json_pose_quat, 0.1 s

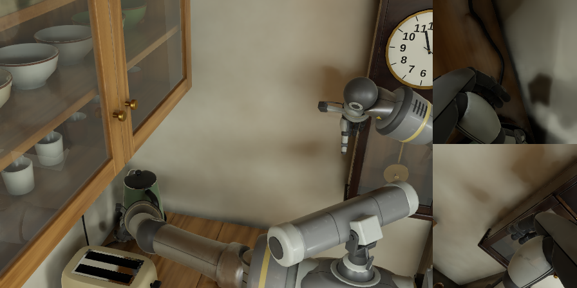R 428 53 588, 0 0 -100, 100 0 0, 81, tips 13 -10 103, 18 89 104, 3 90 105, -11 90 102, -24 88 86. L 514 784 72, 72 60 -34, 55 -19 82, 40, tips 12 -13 104, 18 -65 105, 3 -66 105, -11 -66 102, -22 -67 92. Camera -676 90 1177, 84 23 -49, 27 -96 1
{"right": {"position": [0.428, 0.053, 0.588], "rotation": [0.000, 0.706, 0.708, 0.000], "gripper": 0.081, "thumb": [0.013, -0.010, 0.103], "index": [0.018, 0.089, 0.104], "middle": [0.003, 0.090, 0.105], "ring": [-0.011, 0.090, 0.102], "little": [-0.024, 0.088, 0.086]}, "left": {"position": [0.514, 0.784, 0.072], "rotation": [0.101, 0.525, 0.628, 0.565], "gripper": 0.040, "thumb": [0.012, -0.013, 0.104], "index": [0.018, -0.065, 0.105], "middle": [0.003, -0.066, 0.105], "ring": [-0.011, -0.066, 0.102], "little": [-0.022, -0.067, 0.092]}}

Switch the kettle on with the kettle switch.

{"right": {"position": [0.428, 0.053, 0.589]}, "left": {"position": [0.512, 0.783, 0.082], "gripper": 0.048, "thumb": [0.012, -0.008, 0.104], "index": [0.018, -0.071, 0.105], "middle": [0.003, -0.071, 0.105], "ring": [-0.011, -0.071, 0.102], "little": [-0.023, -0.073, 0.091]}}
